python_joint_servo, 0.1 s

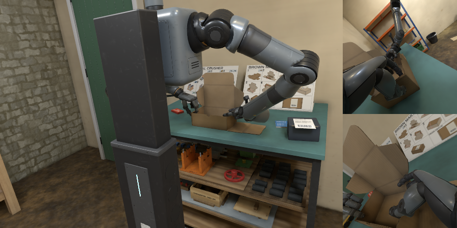R joints 23 61 -74 102 69 21 65, 489 -103 73, 4 96 -27, 99 -7 -11, 41, tips 18 7 124, 27 86 125, 6 43 75, -13 40 66. L joints 8 32 -22 102 83 -72 -70, 456 96 71, 1 -30 -95, 3 95 -30, 13, tips 16 -27 122, 25 -67 123, 6 -46 65, -13 -42 58. Torso joints 760. Base. Camera -665 -506 482, 79 53 -30, 53 -84 -10
right.servo_j([0.400, 1.058, -1.298, 1.778, 1.205, 0.363, 1.143])
right.gripper.move(0.041)
right.move_thumb(0.018, 0.007, 0.124)
right.move_index(0.027, 0.086, 0.125)
right.move_middle(0.006, 0.043, 0.075)
right.move_ring(-0.013, 0.040, 0.066)
left.servo_j([0.146, 0.565, -0.389, 1.788, 1.444, -1.259, -1.214])
left.gripper.move(0.013)
left.move_thumb(0.016, -0.027, 0.122)
left.move_index(0.025, -0.067, 0.123)
left.move_middle(0.006, -0.046, 0.065)
left.move_ring(-0.013, -0.042, 0.058)
torso.move(0.760)
base.move(0.000, 0.000, 0.000)

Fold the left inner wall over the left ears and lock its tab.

right.servo_j([0.403, 1.054, -1.305, 1.769, 1.198, 0.368, 1.148])
right.gripper.move(0.023)
right.move_thumb(0.017, 0.021, 0.123)
right.move_index(0.026, 0.072, 0.124)
right.move_middle(0.006, 0.043, 0.072)
right.move_ring(-0.013, 0.040, 0.063)
left.servo_j([0.168, 0.603, -0.452, 1.943, 1.251, -1.256, -0.910])
left.gripper.move(0.024)
left.move_thumb(0.016, -0.019, 0.124)
left.move_index(0.026, -0.075, 0.125)
left.move_middle(0.006, -0.045, 0.072)
left.move_ring(-0.013, -0.040, 0.065)
